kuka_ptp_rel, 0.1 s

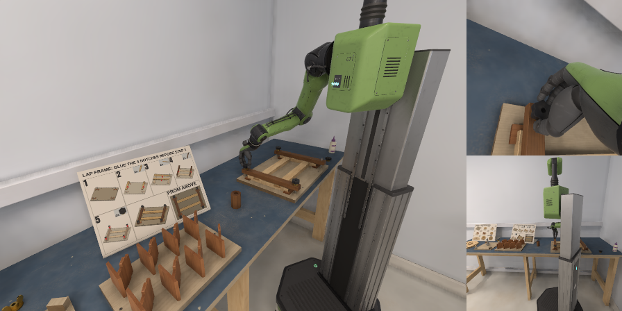R joints -25 38 113 -87 98, 289 -417 89, -1 5 -100, 16 -99 -5, 32, tips 13 23 124, 25 69 125, 5 70 125, -10 43 56. Torso joints 876. Base. Camera 693 553 567, -30 -88 -37, -94 33 -3

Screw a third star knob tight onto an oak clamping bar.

PTP_REL {A1 -0.63, A2 0.46, A3 0.38, A4 1.10, A5 -1.11}
GRIP(36.9)
SET_thumb({thumb_x 0.0, thumb_y -2.1, thumb_z 0.0})
SET_index({index_x 1.0, index_y 1.6, index_z 0.2})
SET_middle({middle_x -0.5, middle_y 1.6, middle_z 0.1})
SET_base({forward 0.0, left 0.0, turn_left -0.04})
